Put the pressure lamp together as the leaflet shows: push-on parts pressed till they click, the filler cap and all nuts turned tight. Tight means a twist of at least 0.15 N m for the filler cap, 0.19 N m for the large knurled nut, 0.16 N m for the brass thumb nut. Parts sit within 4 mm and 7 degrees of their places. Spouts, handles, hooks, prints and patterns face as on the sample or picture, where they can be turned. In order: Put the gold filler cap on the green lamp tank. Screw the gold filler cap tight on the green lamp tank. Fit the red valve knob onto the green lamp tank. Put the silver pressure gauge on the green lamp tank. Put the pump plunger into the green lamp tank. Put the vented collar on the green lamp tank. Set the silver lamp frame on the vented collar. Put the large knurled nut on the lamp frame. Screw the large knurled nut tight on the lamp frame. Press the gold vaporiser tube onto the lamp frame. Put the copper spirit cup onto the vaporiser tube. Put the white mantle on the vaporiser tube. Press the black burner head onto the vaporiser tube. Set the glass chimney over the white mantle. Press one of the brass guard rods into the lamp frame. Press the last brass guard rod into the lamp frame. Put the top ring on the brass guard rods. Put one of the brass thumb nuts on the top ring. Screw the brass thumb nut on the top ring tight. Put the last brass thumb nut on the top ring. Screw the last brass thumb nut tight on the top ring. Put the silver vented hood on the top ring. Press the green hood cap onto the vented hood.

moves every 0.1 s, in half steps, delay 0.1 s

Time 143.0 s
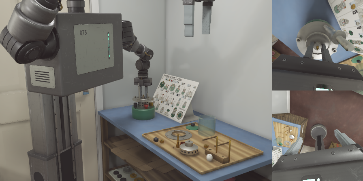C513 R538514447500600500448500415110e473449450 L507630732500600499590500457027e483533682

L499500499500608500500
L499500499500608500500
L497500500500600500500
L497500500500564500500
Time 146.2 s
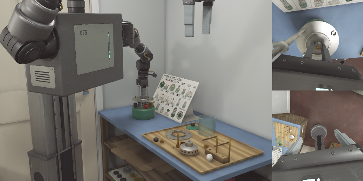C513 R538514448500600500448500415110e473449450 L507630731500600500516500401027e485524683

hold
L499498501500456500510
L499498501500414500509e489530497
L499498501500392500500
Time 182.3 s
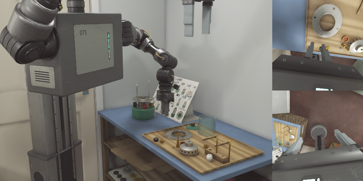C513 R538514448500600500448500415110e473449450 L536632640500600501543501409025e500530681

L538520376e699466413
L535522376e670492396
L534518386e626518405
L526518406e584536420
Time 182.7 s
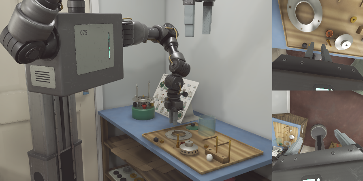C513 R538514447500600500448500415110e473449450 L545636615500600501543501409025e538524664

L517522439
L510526469
L504518490
L500506497
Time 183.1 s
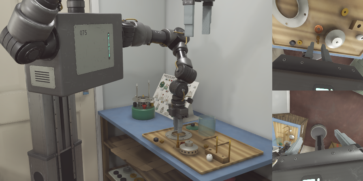C513 R538514447500600500448500415110e473449451 L548641604500600500543500410025e552530652

hold
hold
hold
L503510500
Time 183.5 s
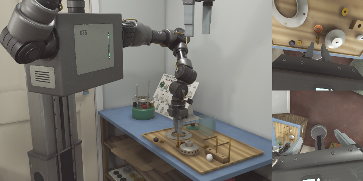C513 R538514447500600500448500415110e473449451 L548641604500600500543500410025e552531651

L504522501
L504536501
L501542501
L500542500
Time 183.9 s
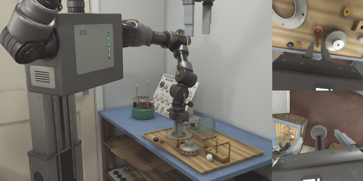C513 R538514448500600500448500415110e473449451 L548646604500600500543500410025e553533649

L499534499e500524494
L500520500
L499510501
hold
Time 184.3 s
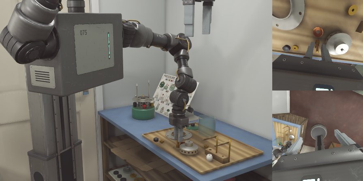C513 R538514447500600500448500415110e473449450 L548652604500600500543500410025e554537647

hold
hold
L499500499500500500475
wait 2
L500498500
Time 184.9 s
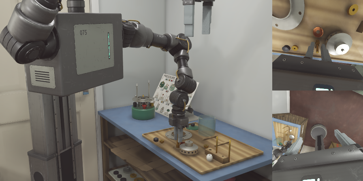C513 R538514447500600500448500415110e473449450 L548653604500600500543500410016e554538647

hold
hold
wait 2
L500480500
L499462501
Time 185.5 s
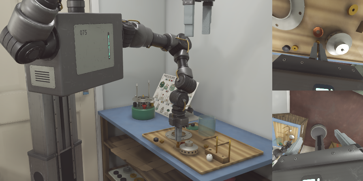C513 R538514447500600500448500415110e473449450 L548653604500600500543500410006e554538647

L497448509
L492446523
L483454553
L473466584
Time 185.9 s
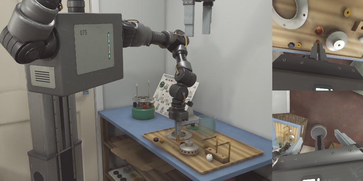C513 R538514447500600500448500415110e473449450 L548643606500600500543500410006e550532653

L465472610
L461470623
L458468628e372442577
L458466628
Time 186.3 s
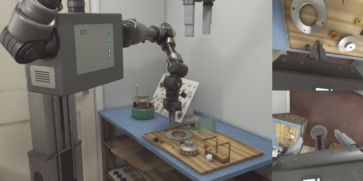C513 R538514448500600500448500415110e473449450 L541637626500600500543500409006e532522669

L457468627
L457468627500500500500
L458468628e392450524
L461468626
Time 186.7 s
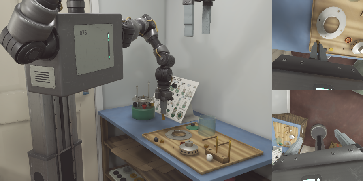C513 R538514447500600500448500415110e473449451 L533630653500600500543500410006e507511679

L460468627
L460468627
L460466630e446468499
L458468628e458478498
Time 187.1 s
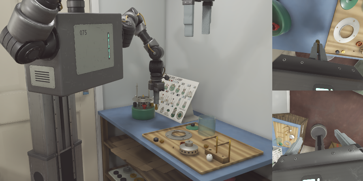C513 R538514448500600500448500415110e473449450 L524624679500600499542500409006e490502681

L460468627e472484498
L460468627
L460468627
L462470621
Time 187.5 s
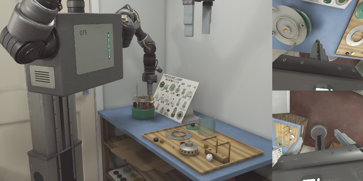C513 R538514448500600500448500415110e473449450 L516617705500600499542499409006e484498681

L466472608
L473480587
L480496559
L490512531
